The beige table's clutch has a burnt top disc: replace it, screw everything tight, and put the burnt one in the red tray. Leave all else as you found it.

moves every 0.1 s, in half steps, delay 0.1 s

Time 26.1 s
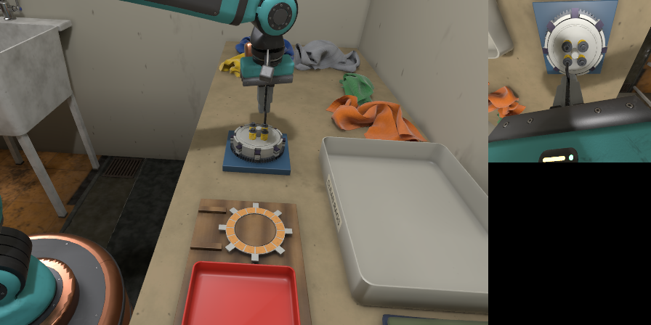C537 R514587420502599512403505475004

R480498481500362500500
R485498481498368499500
R490498485499406498500
hold
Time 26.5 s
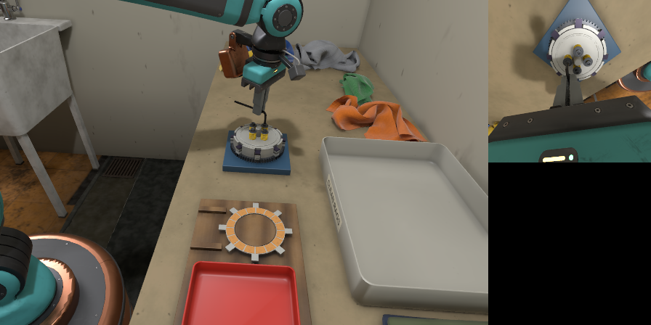C537 R511587417492599510450505413004

R499498496500484500500
hold
hold
hold
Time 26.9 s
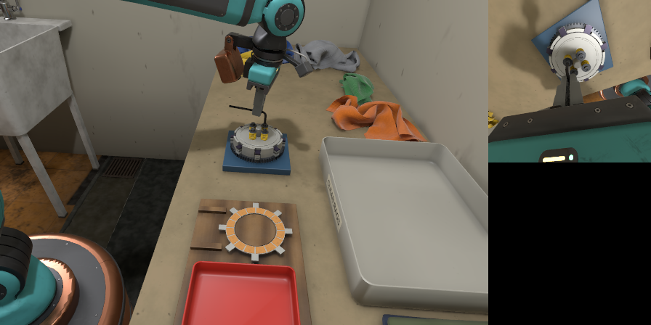C537 R510587416490599508470505405004

R498492501499506498500
R499484503499518498500
R502480508499550498500
R506482513500586500500
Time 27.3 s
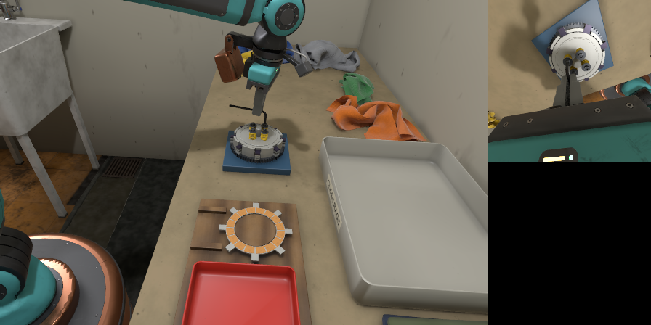C537 R510586416491599508465505406004

R513486514500614500500
R514490512502628499500
R518492505502634499500
R520494500501636498500
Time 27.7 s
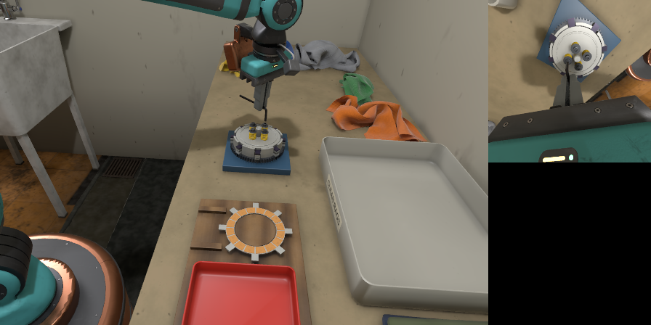C537 R512584419496599511421504439004

R522494496500638500500
R523496490500638500500
R521496485500638500500
R519498479500636498500
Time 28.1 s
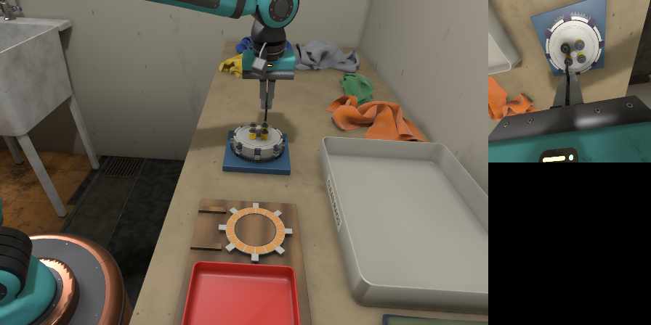C537 R516584418506599510401504514004

R516498475499636498500
R513498471499636498500
R510498469499636499500
R506498467498638499500
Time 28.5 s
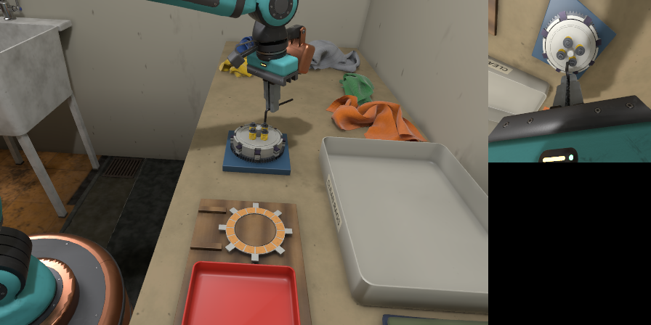C537 R519584414512599503441504581004

R502496466500638500500
R495496466500638500500
R491496466500638500500
R484498470498640500500
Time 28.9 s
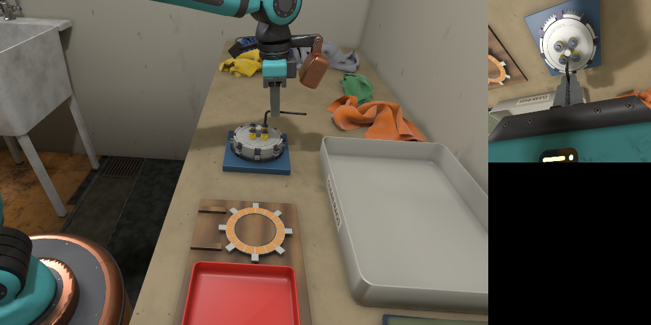C537 R520584409510599494518504598004

R482498471498642501500
R479500476498642501500
R474500481500644500500
R472504487500644500500
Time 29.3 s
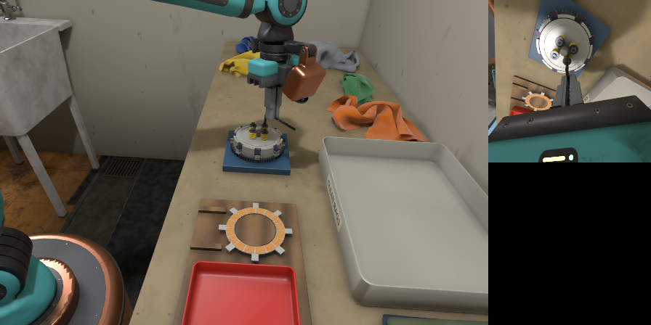C537 R518584404502599488585505553004

R472504494499644502500
R474506500500644502500
R478506506500626502500
R485504506500582500500
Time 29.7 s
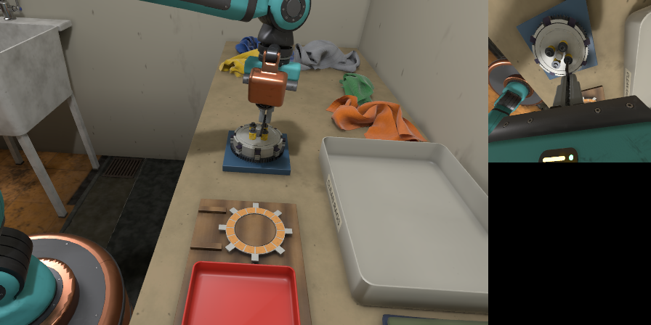C537 R513585403492599491596505472004

R490500503500538500500
R496498501
hold
hold
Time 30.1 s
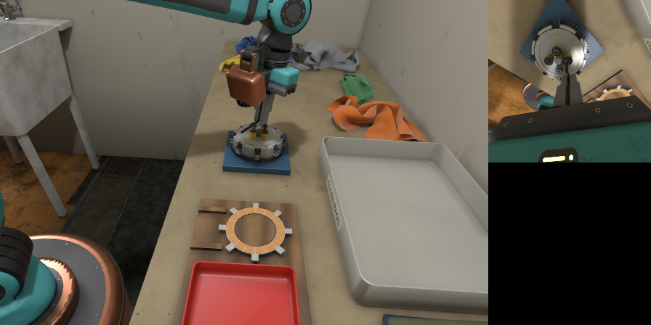C537 R512586403489599494580505440004

R500500500500496500500
R500504500500492500500
R502506499500488500500
R500506497500486500500
R500504497500484500500
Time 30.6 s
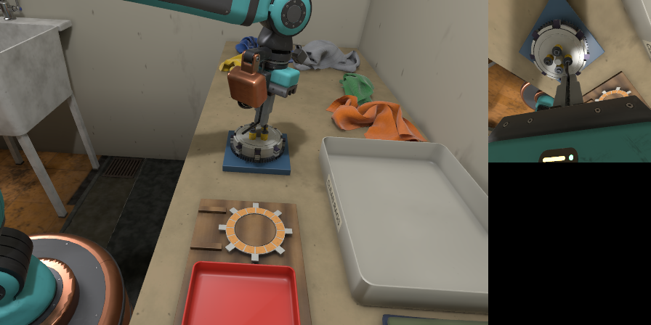C537 R512586403489599494582505443004

R501504497500480500500
R503502498500472500500
R505500497500460500500
R508498498500444500500
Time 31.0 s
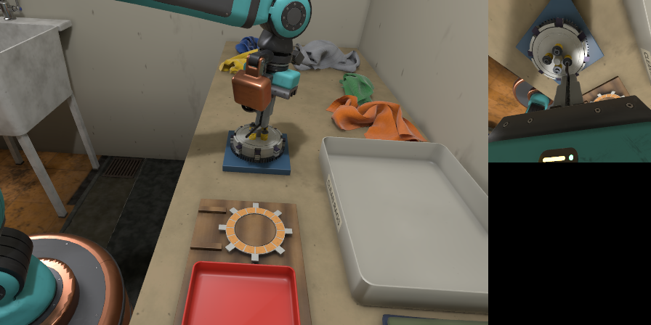C537 R512587403490599492589505454004

R512498497500426500500
R516498496502406499500
R518498499501390498500
R521498503502376498500
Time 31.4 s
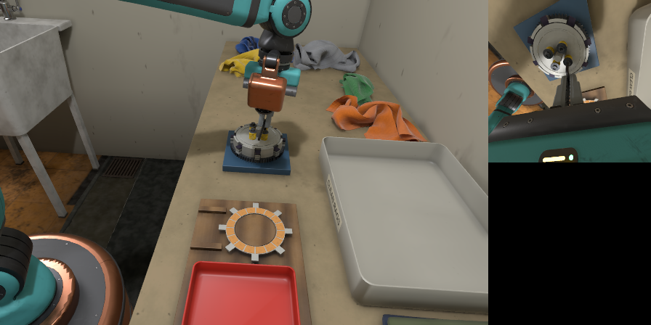C537 R514587402493599489599506487004

R522498509500368498500
R520498513500362500500
R517498516502360501500
R513498519503360500500
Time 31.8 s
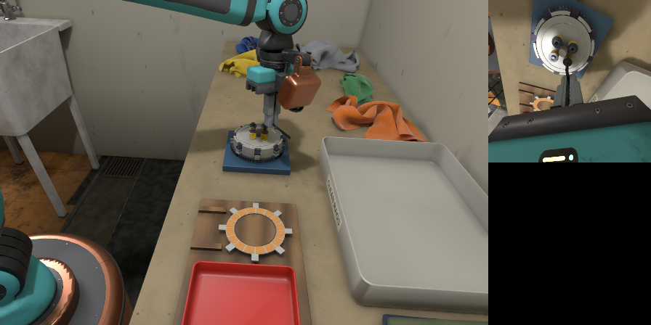C537 R518587404504599487574506567004

R509498522503362500500
R504498523502364499500
R500498523502366499500
R495498523502366500500
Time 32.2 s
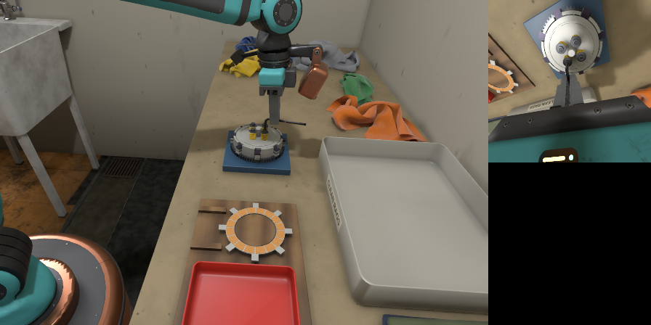C537 R520587407511599493513505599004

R491498521500366500500
R486498521500366500500
R482498518500366500500
R479498514502366501500
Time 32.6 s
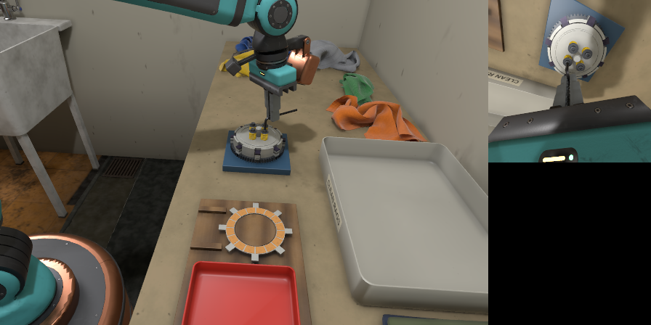C537 R519587411512599503439505579004

R477498510501366502500
R475498505501366502500
R475498500500364500500
R475498495500364500500
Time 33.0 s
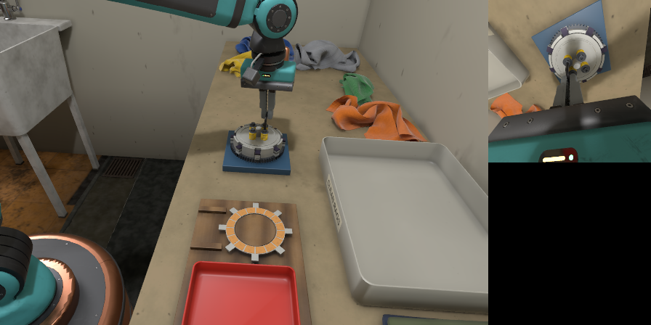C537 R516587413506599511401505513004

R477498490500364500500
R479498486500364500500
R482498482500362500500
R486498482500378500500
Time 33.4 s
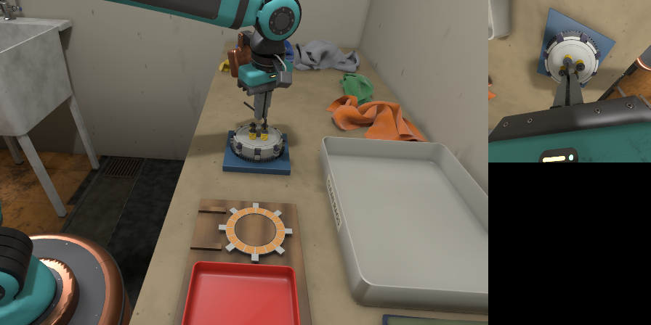C537 R512587412497599512422505438004

R491498486500420500500
R496498493500462500500
hold
hold
